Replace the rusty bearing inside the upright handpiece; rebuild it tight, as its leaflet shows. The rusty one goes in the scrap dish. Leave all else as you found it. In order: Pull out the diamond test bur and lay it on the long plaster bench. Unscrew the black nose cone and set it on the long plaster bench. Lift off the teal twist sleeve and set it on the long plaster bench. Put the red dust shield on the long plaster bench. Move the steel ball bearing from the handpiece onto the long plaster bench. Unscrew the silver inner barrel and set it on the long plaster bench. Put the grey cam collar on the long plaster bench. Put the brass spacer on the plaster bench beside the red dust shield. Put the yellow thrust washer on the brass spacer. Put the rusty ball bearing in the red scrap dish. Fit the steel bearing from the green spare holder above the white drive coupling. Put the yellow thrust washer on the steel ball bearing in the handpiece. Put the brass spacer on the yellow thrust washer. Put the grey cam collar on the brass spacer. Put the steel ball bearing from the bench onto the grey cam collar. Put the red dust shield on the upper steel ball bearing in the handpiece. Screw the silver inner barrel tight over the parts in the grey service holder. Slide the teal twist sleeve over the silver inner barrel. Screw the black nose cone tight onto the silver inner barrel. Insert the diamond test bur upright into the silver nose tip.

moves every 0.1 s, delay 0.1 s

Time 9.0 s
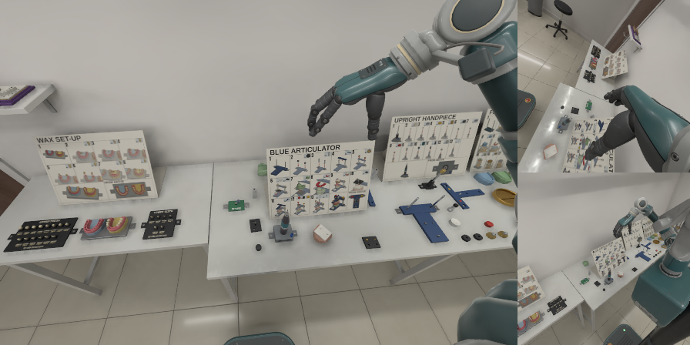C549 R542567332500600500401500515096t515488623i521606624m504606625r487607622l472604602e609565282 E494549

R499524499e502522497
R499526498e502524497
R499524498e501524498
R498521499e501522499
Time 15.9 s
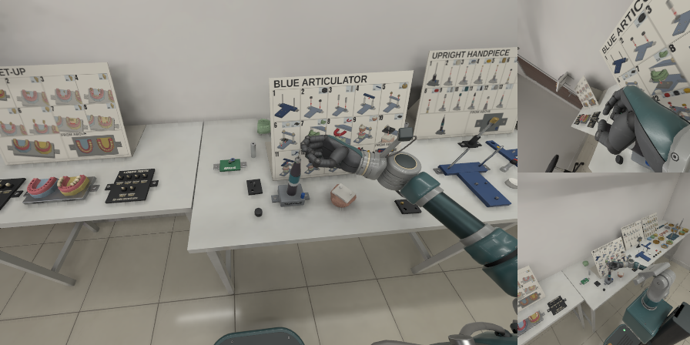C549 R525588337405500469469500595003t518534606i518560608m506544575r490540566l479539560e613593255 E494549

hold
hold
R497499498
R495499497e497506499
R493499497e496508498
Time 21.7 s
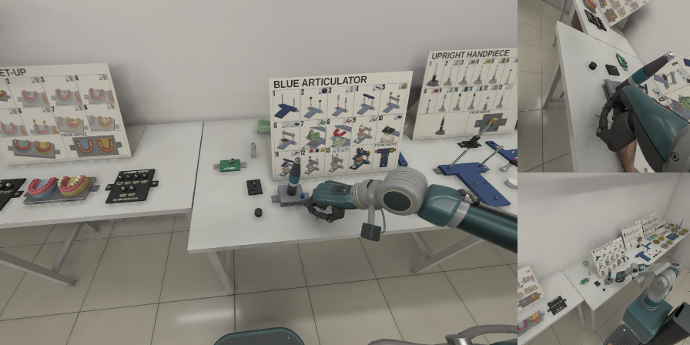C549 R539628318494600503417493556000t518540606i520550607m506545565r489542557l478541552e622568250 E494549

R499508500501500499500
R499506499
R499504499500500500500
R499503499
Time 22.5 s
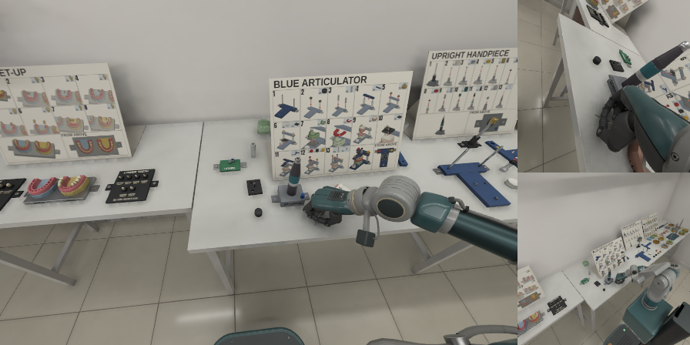C549 R539632318494600503417493556000t518539606i520550608m506545565r489542557l478541552e622571250 E494549

Rt500497500i500503500
Rt500496500i500503500
Rt500493500i499508500m500499503r500499502l500499502
Rt499492500m500500506r500499504l501498503
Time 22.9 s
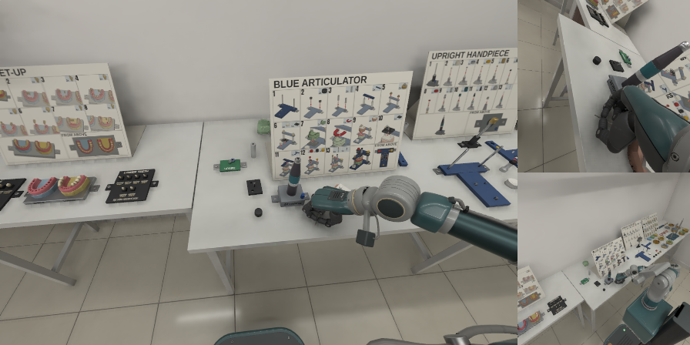C549 R539632318494600503417493556000t518537606i520553608m506545565r489542557l478541552e622571250 E494549

Rt499495500i498506500m500500506l500499502
Rt499497501m500500506l501498503
Rr500500502l501499503
hold
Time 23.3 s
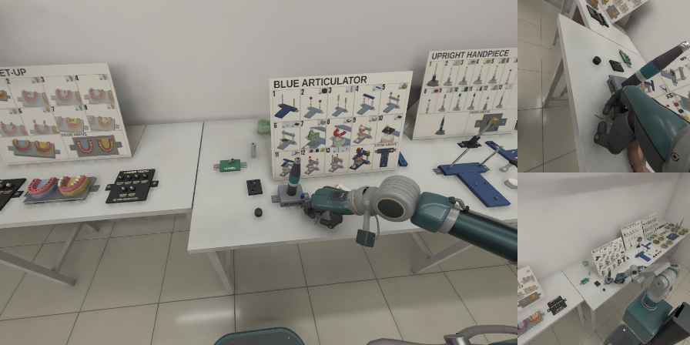C549 R539632318494600503417494556006t517531606i518560608m507544571r490541561l478539555e622570250 E494549

Rt500499501m500500501r500500502
Rr500500502l500500502
Rr500500502
R499498499r500500502
R499494499
R499488500t500501500r500499501
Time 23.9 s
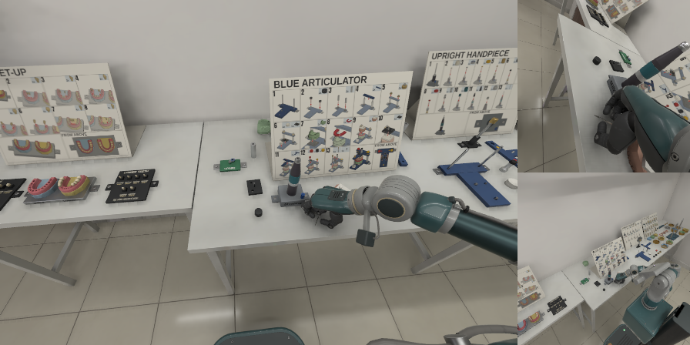C549 R539632318494600503417494556007t517530607i518561608m507544574r490541565l478538559e622570250 E494549

R499483500t500503500
R498481499t500504500
R498482499
R498482500499501500500
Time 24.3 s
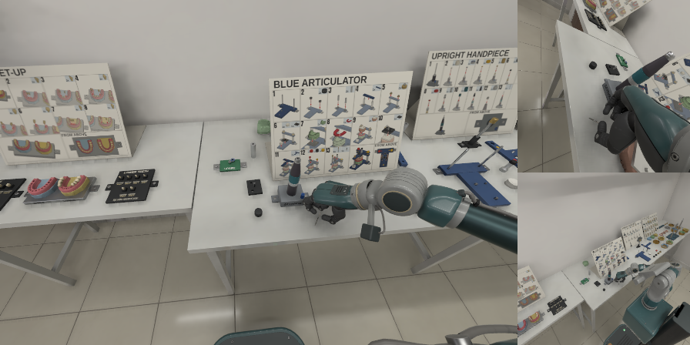C549 R539626318494600503417493556005t517532607i518561608m507544574r490540566l478538559e622567250 E494549

R497480503497503501500
R494473506495506504500
R492466508492509505500
R491460509491510506500
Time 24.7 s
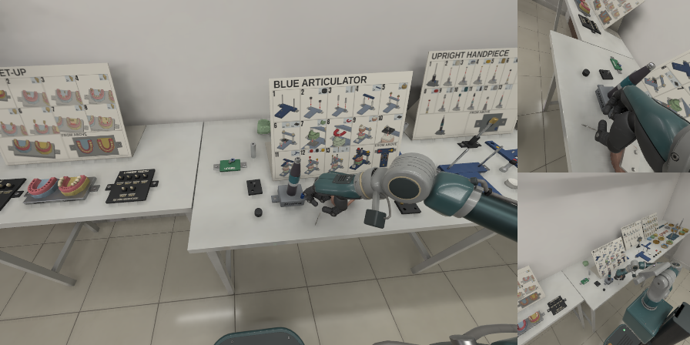C549 R538617319492600499420494560003t517534607i518561608m507544574r490540566l478538559e622567251 E494549

R491457510491510507500
R491460509492510507500
R492468508492509506500
R491475509492510507500
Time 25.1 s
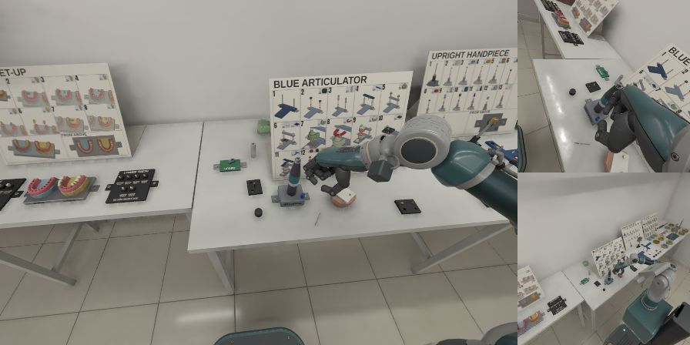C549 R534599323481598488431495572003t517534607i518561608m507544574r490540566l478538559e619574258 E494549

R489481511491513510500
R488485512490515512500
R488488512490515512500
R488490512492514512500
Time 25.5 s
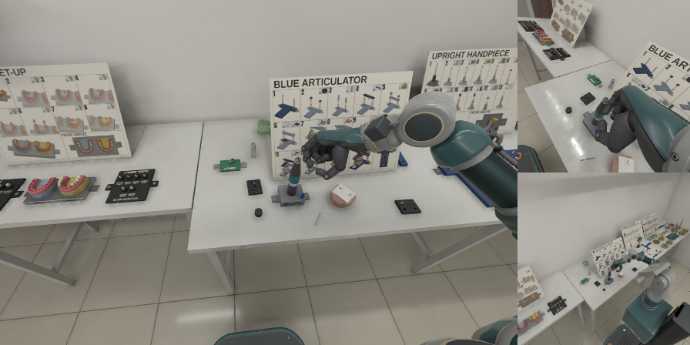C549 R529590328462590479448498586003t517534607i518561608m507544574r490540566l478538559e615579266 E494549

R489492511493513512500e499501502
R490491510494513512500e500500500
R490489509495513512500e499502500
R491490507496511510500e499504499
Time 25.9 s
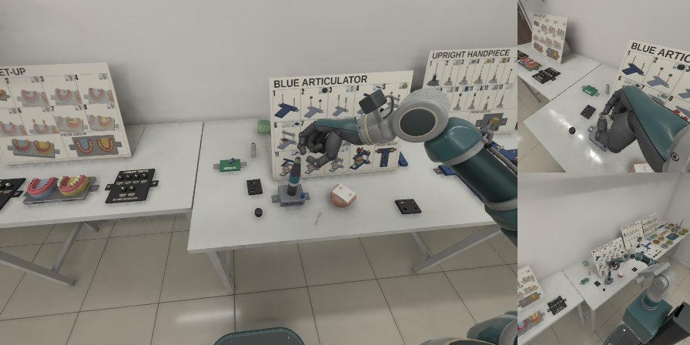C549 R525586333445581479464500593003t517534607i518561608m507544574r490540566l478538559e614580267 E494549

R493493505497508507500
R496496503499504504500
R498498500500501502500
hold
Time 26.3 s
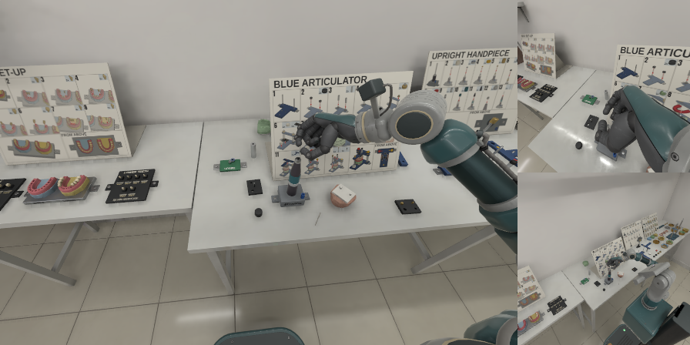C549 R522583336434574483476501597003t517534607i518561608m507544574r490540566l478538559e614581267 E494549

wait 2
Rt500499501i499501502
Rt501492509i498510511
Rt500476517i496527518
Rt500462516i497536514
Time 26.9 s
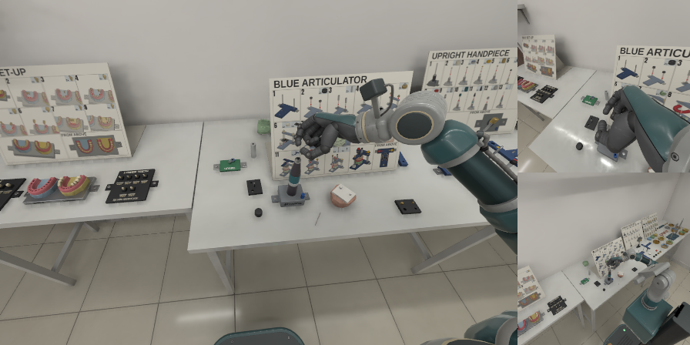C549 R522583336434573483476501597006t518532609i517563611m507544574r490540566l478538559e614581267 E494549

Rt499466509i500531505m500500501
Rt497477500i501519498
Rt498489497
hold
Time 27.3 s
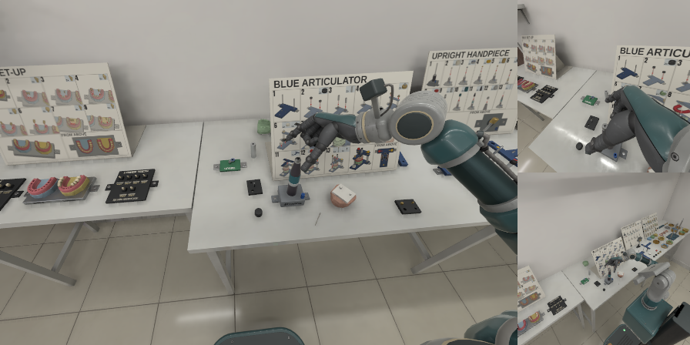C549 R522583336434573483476501597065t517493625i515602625m507544574r490540566l478538559e614581267 E494549

hold
R499510499t499507501i500494502
R500521499t499514502i500489502
R502528499t500516501i500488501
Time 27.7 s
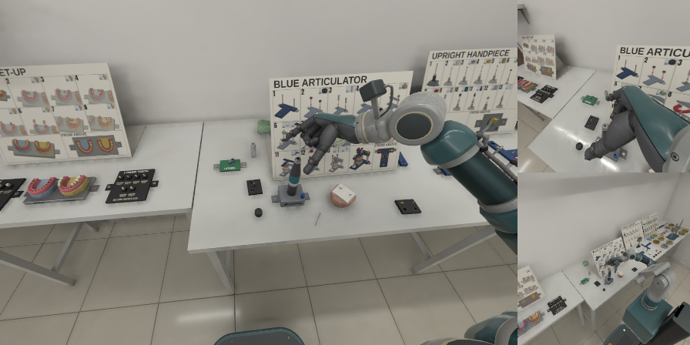C549 R522584336434573483476501597070t515489623i515605624m507544575r490540566l478538559e614582266 E494549

R503529499t500513500i500489500
R502524498t500510500i500491500
R500518498t500512500i500489500
R500512499t500515500i500489500
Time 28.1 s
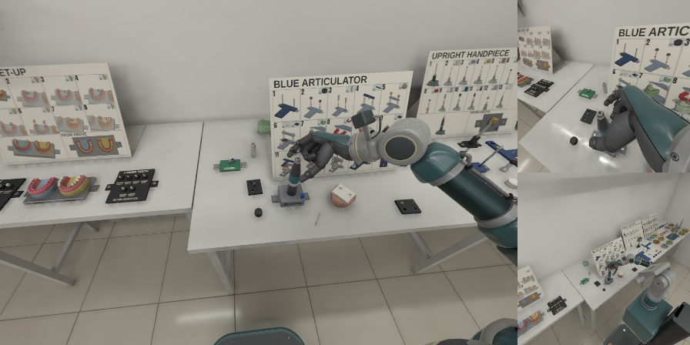C549 R523596335434573483476501597044t515507624i515589626m507544575r490540566l478538559e615583261 E494549

R500509499i500490500
Rt500509500i500489500
Rt500498500i500498500
Rt500504499i500493499m500500498r500500499l500501499
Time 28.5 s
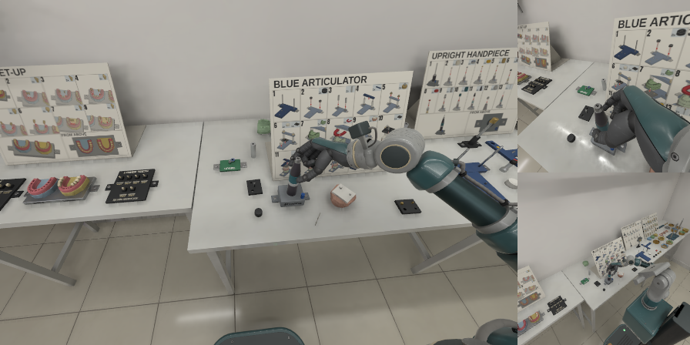C549 R523600335434573483476501597023t515521624i515576626m507544575r490540566l478538559e615584260 E494549

Rt500502500i500495500m499500500r500500501l500501500
Rt500504500
Rt500500501i500499500m500500501r500500501
Rt500501500i500497500
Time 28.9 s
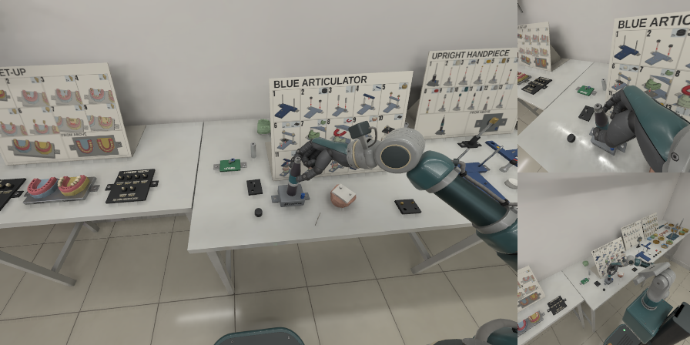C549 R523600335434573483476501597018t515524625i515570626m506544574r490540566l478539559e615584260 E494549

Rt500506500i500493500
Rt500512500i501489500
Rt501517496i502485496m500500499r500500498l501500499
Rt503531487i505469486m500500497r500500497l501500498
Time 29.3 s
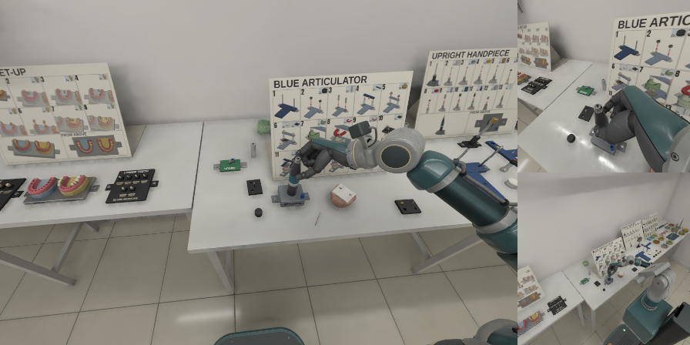C549 R523600335434573483476501597010t515529625i515566626m506544574r490540566l478539559e615584260 E494549

Rt506545474i509456472
R499500499500499500500m500500497r500500497l501500497
R499500501500489500500t507547473i509454471m500500497r500500497
R499500503500478500500t507545474m500500497l501500498
